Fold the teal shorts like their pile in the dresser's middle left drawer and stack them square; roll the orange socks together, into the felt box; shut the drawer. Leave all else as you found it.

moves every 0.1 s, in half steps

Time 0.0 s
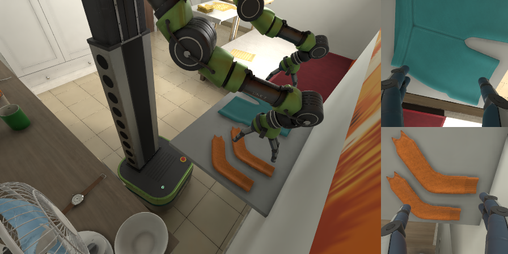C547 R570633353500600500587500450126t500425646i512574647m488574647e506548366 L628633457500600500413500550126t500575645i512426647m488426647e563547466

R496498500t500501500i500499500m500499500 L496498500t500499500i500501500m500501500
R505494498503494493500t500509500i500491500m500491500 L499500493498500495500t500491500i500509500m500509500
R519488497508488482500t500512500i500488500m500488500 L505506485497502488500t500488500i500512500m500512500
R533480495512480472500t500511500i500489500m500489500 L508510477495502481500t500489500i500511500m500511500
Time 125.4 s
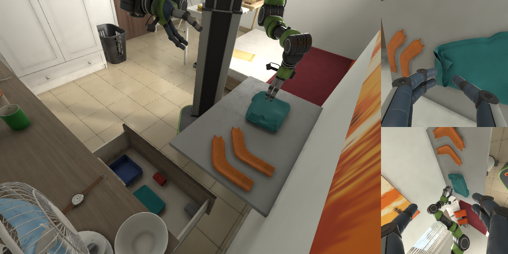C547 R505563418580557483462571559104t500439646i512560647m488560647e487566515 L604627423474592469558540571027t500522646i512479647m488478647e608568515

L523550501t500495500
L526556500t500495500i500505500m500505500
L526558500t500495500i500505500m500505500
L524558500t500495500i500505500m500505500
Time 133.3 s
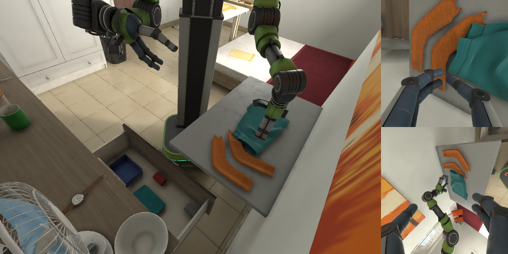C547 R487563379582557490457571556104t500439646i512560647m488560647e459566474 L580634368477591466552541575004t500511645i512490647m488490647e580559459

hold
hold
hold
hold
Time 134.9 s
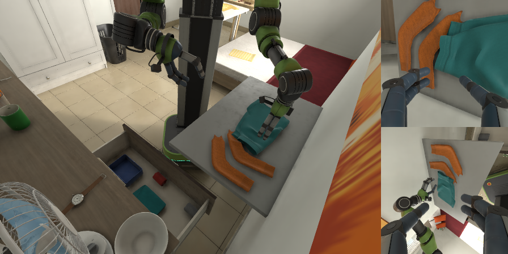C547 R510583383567574498434561543059t500462645i512539646m488538646e466567477 L587635375478595476558533575055t500537645i512464647m488464647e582560461

R573556523491484520500t500513498i500490499m500490499 L521502522505506498500
R572554525490482522500t500503500i500498500m500498500 L521502522507506499500
R574554526489482521500t500497501m500501501 L521502522508506497500
R573554527489480521500 L521502522508506497500
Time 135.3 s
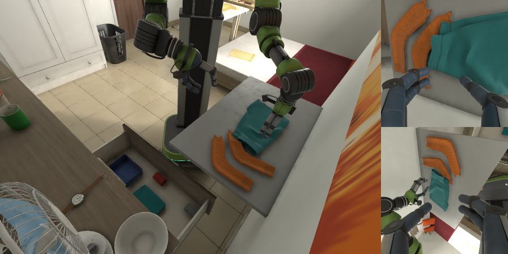C547 R522592387558581500423555533052t500465645i512535646m488535647e469567478 L591635379478596480561529574055t500537645i512464647m488464647e582561462

R573556527489480521500 L521502522508506497500
R572554529487478520500 L521502522507506499500
R574554530487478520500 L521502522507504499500
R573554532487478520500 L521502522509504500500
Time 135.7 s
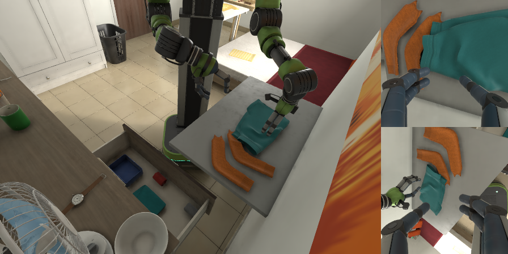C547 R534602391548588501414547519056t500463646i512536646m488536647e472567479 L594636382479596485563526573055t500537645i512464647m488464647e583561462

R573552532485476520500 L522502520509504500500
R573552534485476520500 L522504520509506500500
R574552535483474519500 L520504520507506499500
R574552536483474519500 L519504521507506499500
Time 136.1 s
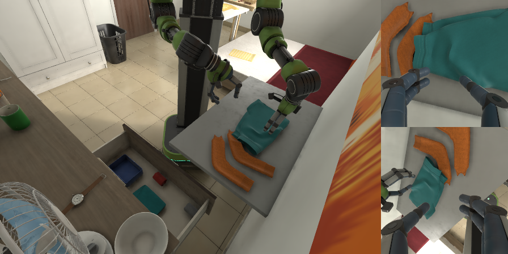C547 R545611396538592499408538503056t500463646i512536646m488536647e476567479 L598637385478597490565522572055t500537645i512464647m488464647e584561462

R573552538483472519500 L521504522508506497500
R570550539483472519500 L521504522510506498500
R570550539481472518500 L521504522509506500500
R570550539481470518500 L519504521509504500500
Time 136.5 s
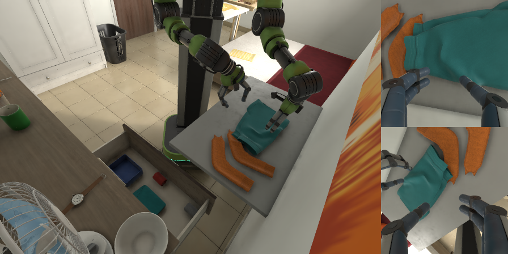C547 R555618402529595495405529488056t500463646i512536646m488536647e480566478 L601638388479598495568519571055t500537645i512464647m488464647e585560462

R572548540479470517500 L519506521509504500500
R571548542479468517500 L519506521509504500500
R570546544480468515500 L521506522509506500500
R569546543478468515500 L521504522509506500500
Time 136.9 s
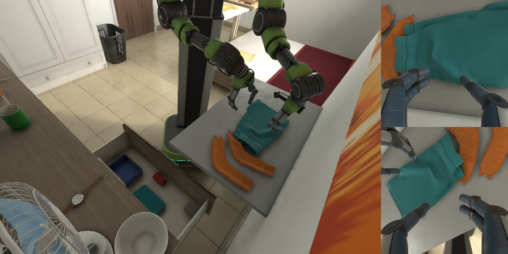C547 R568627409521597488407515466056t500463646i512536646m488536647e486565477 L604639392479598501570515570055t500537645i512464647m488464647e586560461

R569546543478466515500 L521504522507506499500
R569544543478466515500 L519504521509504500500
R568544545479464513500 L519506521509504500500
R565544546479464513500 L519506521509504500500
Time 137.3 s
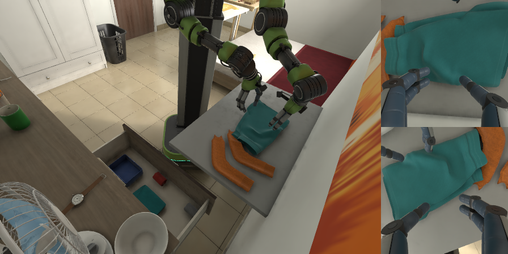C547 R580635415516597480415503448056t500463646i512536646m488536647e493563475 L608640395479597506572511569055t500537645i512464647m488464647e588560461

R564544548477462512500 L520506520508506501500
R561540544478464510500 L518506519508504501500
R544528534483474508500 L513502515506504501500
L507500509
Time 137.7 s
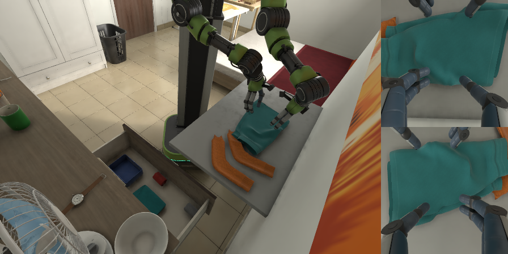C547 R589641421514595472426492434056t500463646i512536646m488536647e501560475 L611641398478597511573509568055t500537645i512464647m488464647e589559460

R507502509497494501500
hold
hold
hold
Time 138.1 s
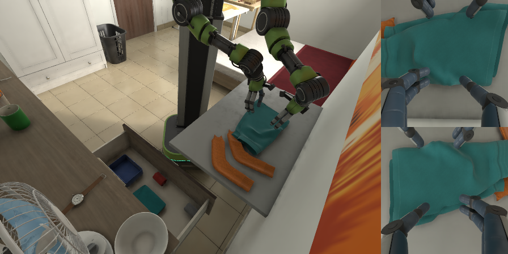C547 R589642422515595472427491433056t500463646i512536646m488536647e502559475 L611641398478597511573509567055t500537645i512464647m488464647e589559460

hold
hold
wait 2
R498508499 L499508502
R501518498499500497500 L499518502501500498500
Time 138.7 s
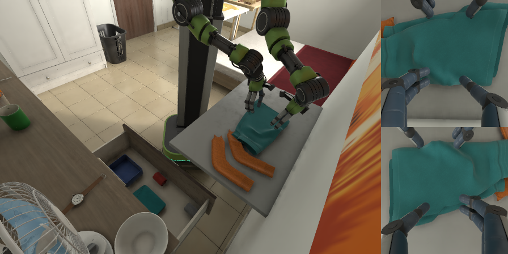C547 R589642422515595472427491433056t500463646i512536646m488536647e502559475 L611642398478597511573509567055t500537645i512464647m488464647e589559460

R503526497497500497500 L499526502502500496500
R505528498498500495500 L500528500
R505528498498500495500 L500530500502500496500
R505526498498500495500 L500528500502500496500
